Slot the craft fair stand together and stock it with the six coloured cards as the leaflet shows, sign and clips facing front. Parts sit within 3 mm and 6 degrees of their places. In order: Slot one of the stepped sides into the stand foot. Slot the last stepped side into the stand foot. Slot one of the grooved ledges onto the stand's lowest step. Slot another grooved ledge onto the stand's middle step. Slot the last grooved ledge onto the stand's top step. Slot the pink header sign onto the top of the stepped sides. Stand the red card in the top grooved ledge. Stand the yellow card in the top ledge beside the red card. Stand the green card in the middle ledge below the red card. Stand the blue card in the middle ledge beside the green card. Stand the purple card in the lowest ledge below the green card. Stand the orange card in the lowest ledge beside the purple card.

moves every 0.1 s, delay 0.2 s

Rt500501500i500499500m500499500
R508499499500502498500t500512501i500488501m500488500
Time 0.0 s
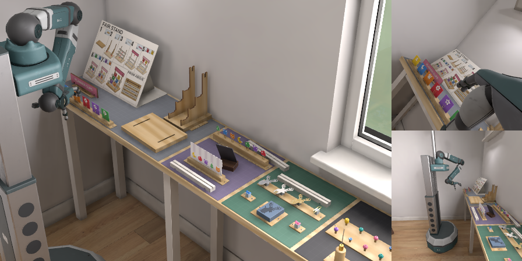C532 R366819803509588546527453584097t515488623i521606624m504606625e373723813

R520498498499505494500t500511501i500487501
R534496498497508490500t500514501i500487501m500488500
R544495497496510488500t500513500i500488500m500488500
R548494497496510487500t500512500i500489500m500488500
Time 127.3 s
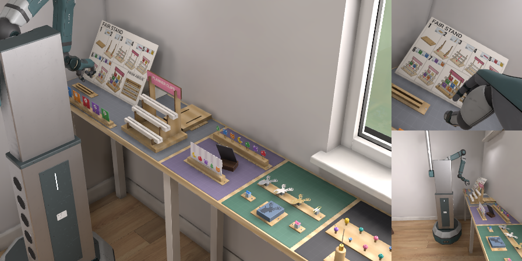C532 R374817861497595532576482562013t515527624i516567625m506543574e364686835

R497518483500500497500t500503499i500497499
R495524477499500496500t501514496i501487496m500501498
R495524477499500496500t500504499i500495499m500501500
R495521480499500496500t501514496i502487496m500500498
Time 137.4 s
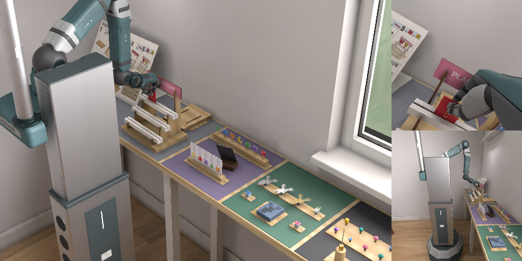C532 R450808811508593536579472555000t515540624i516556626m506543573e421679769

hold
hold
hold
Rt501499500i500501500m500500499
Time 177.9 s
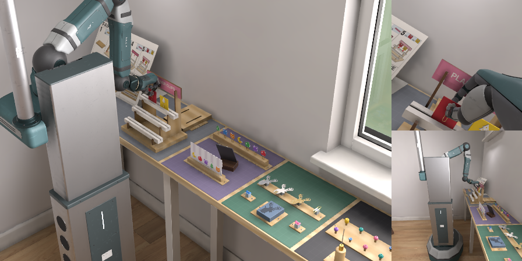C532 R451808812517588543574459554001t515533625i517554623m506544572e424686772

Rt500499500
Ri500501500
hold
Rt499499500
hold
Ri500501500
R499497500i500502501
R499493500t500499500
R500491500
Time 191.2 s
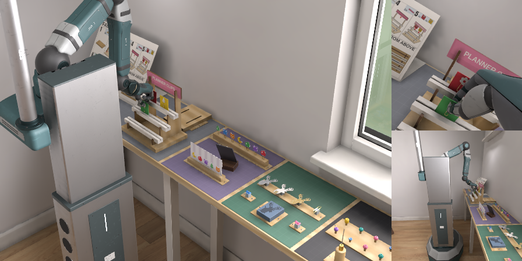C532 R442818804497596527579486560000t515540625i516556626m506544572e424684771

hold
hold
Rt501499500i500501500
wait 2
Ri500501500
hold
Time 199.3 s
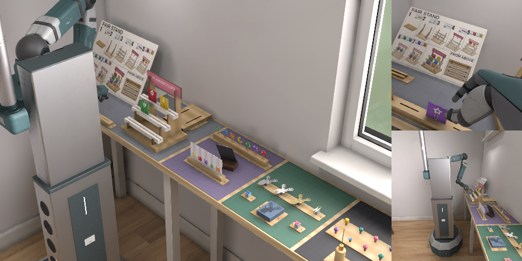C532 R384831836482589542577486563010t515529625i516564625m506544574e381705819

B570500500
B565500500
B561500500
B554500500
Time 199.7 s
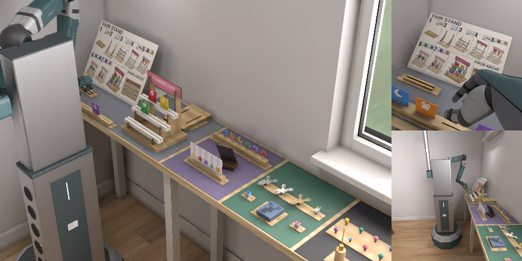C532 R366831855482589542577486563010t515529625i516564625m506544574e366705835

B547500500
B537500500
B528500500
B517500500
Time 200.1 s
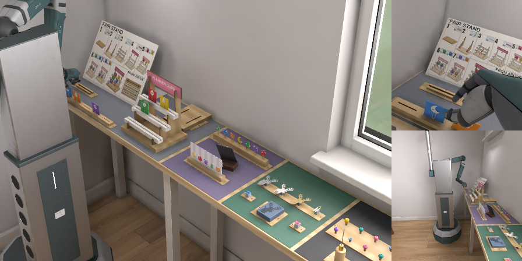C532 R351831872482589542577486563010t515529625i516564625m506544574e351705852

hold
hold
hold
hold
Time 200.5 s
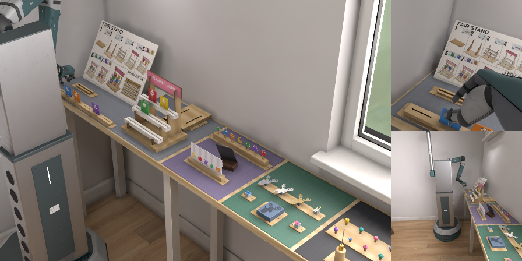C532 R345831878482589542577486563010t515529625i516564625m506544574e345705858

hold
R502506498499500499500
R504511496499500498500
R504513497
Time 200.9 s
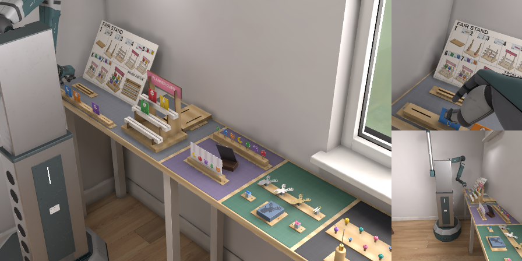C532 R345831878482589542577486563010t515529625i516564625m506544574e345705858

R501511499499500499500
R500510500
R500509499
hold
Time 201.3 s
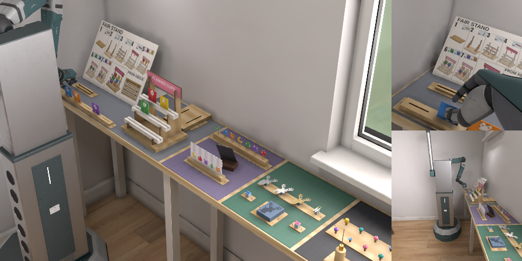C532 R347836877483590541576486563010t515529625i516564625m506544574e347711859

hold
R500500500
hold
Rt500507500i500495500
hold
Rt499507500i500495500
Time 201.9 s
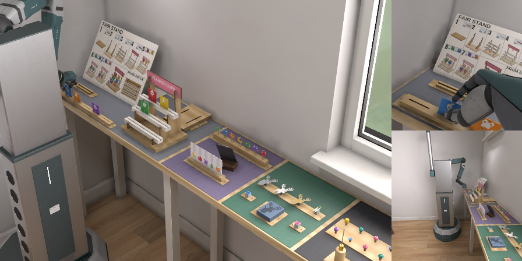C532 R347838876483590541576486563010t515529625i516564625m506544574e347712859

Rt500506499i501495500
Rt500506499i501495500
Rt500505500i501495500
Rt500504500i500494500
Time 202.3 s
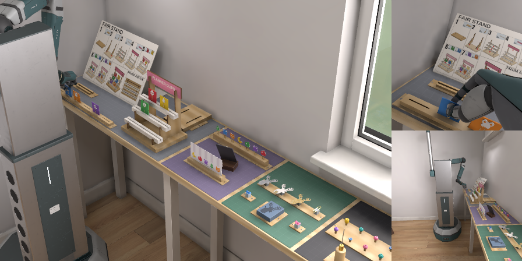C532 R347838876483590541576486563000t515537625i516558626m506544574e347712859

Rt500500499i500498499
Rt500500499m500500499
Rm500500498
hold
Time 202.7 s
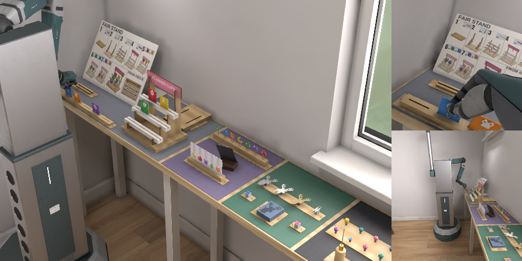C532 R347838876483590541576486563000t515540625i516555626m506544574e347712859

hold
R500499500
R500495500
R500490500i500499500
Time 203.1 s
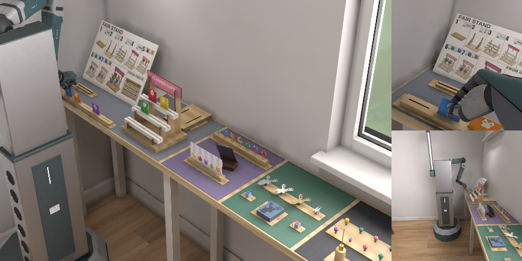C532 R347838876483590541576486563000t515539624i516555625m506544572e347712859

R500484501
R502478503
R507471511501501500500
R511466518502501500500
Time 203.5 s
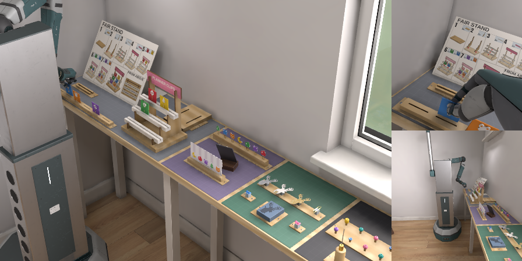C532 R347833877483590540576486563000t515539624i516556626m506544572e347708858

R514464523502501500500
R514466522502501500500
R512471519
R509478515501501500500
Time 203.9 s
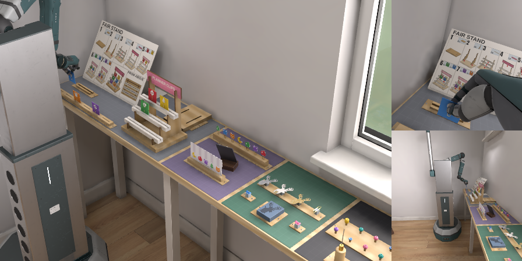C532 R351820884484589543577484561000t515539624i516556626m506544572e345693854

R505487508
hold
hold
hold
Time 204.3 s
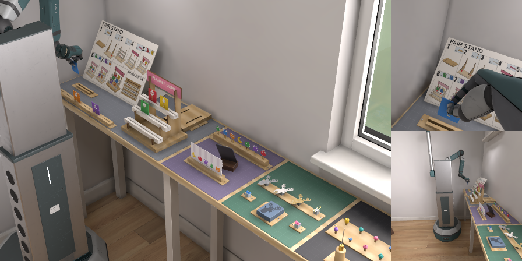C532 R354812889484588544578484560000t515539624i516556626m506544572e344683849

R500500501 B498500500
B493500500
B485500500
B477500500
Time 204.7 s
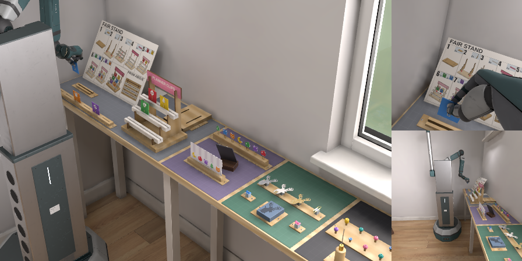C532 R355812889484589544578484560000t515539624i516556626m506544572e344683848

B469500500
B462500500
B454500500
B448500500
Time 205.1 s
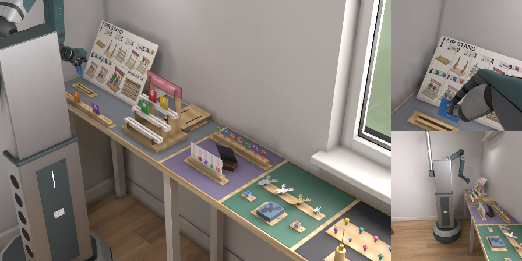C532 R362812882484588544578484560000t515539624i516556626m506544572e350683843

B443500499
B438500499
B433500500
B429500500
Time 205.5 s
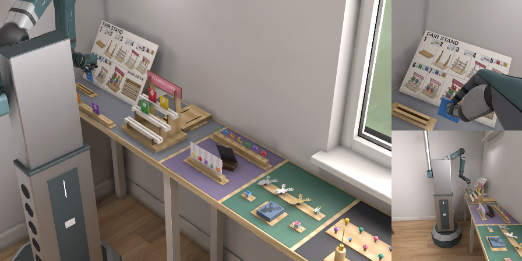C532 R377812866484588544578484560000t515539624i516556626m506544572e364683828

B426500500
B425500499
B424500500
B425500500
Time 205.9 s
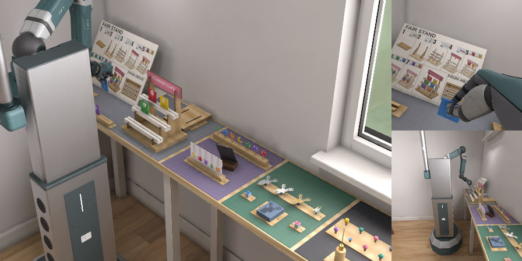C532 R400812841484588544578484560000t515539624i516556626m506544572e389683801

B425500500
B427500499
B429500499
B433500500
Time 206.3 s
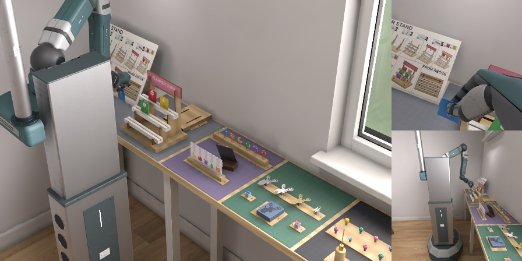C532 R418812821484588544578484560000t515539624i516556626m506544572e405683784

B438500500
B443500500
B449500500
B455500500
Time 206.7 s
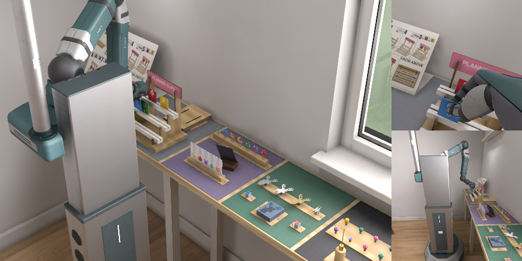C532 R437812801484588544578484560000t515539624i516556626m506544572e424683764

B462500500
B469500499
B477500500
B485500500
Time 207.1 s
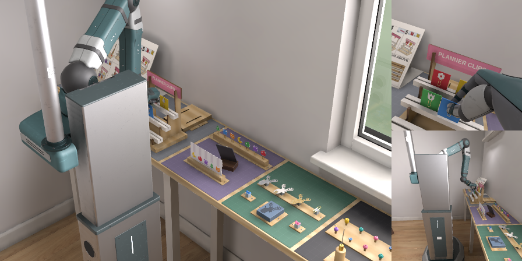C532 R449812788484588544578484560000t515539624i516556626m506544572e437683750

hold
hold
hold
R502504505 B500500500
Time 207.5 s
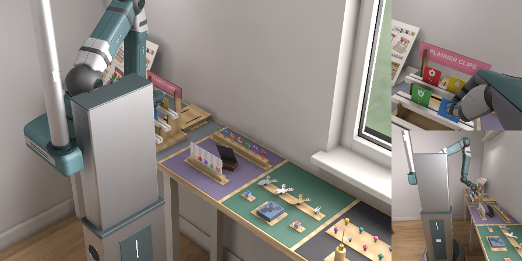C532 R452812785484588544578484560000t515539624i516556626m506544572e441683745

R506507508501500500500
R506508508
R504506506
R502503504
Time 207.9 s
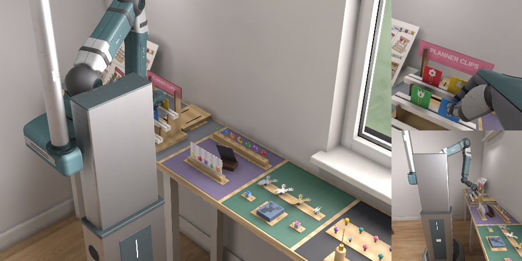C532 R454814787485588545578483560000t515539624i516556626m506544572e442685745

hold
hold
hold
R500501500500500500500
